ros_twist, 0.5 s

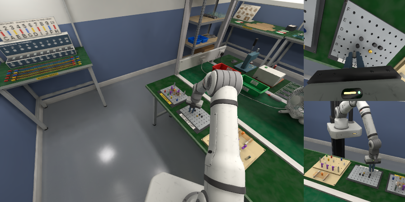R 685 74 799, -1 0 -100, -19 -98 0, 11. Base. Camera 0 175 1551, 66 22 -72, 31 -95 0

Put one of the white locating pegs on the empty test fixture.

twist: {linear: {x: 0.000, y: 0.001, z: -0.017}, angular: {x: 0.00, y: 0.00, z: 0.00}}
gripper: {position: 0.000}
cmd_vel: {linear: {x: 0.000, y: 0.000}, angular: {z: 0.000}}
